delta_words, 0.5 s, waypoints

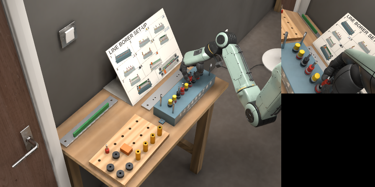R 229 1304 1314, -1 100 0, -97 -1 23, 7, tips 19 43 148, 31 69 150, 8 69 149, -14 52 67. Base. Camera 1426, 0 73 68, 100 0 0

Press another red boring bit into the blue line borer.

R right 1 down 10 tipleft 1 close 7t502514496i498491497m500495498r500500500 B500500500
